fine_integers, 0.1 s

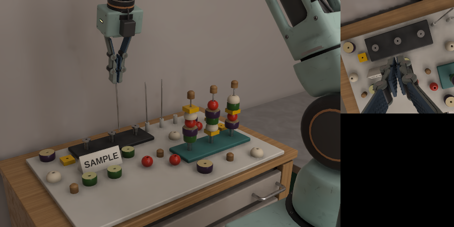R 641 82 239, 25 1 -97, 4 -100 0, 3. Base. Camera -242 476 517, 78 -50 -37, -54 -84 0
64071,8186,23888,-31147,-569,-3907,255,0,0,0

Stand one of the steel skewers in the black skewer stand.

66264,12550,23688,-31068,-727,-3935,11,-20,-22,0
